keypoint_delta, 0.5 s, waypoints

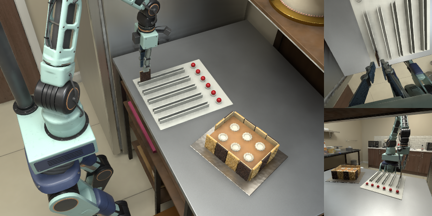R -66 1026 1090, -7 100 -3, 41 0 -91, 22. Base. Camera 1140, 0 77 64, 100 -1 0

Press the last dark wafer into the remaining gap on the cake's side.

R503522501 B500500500
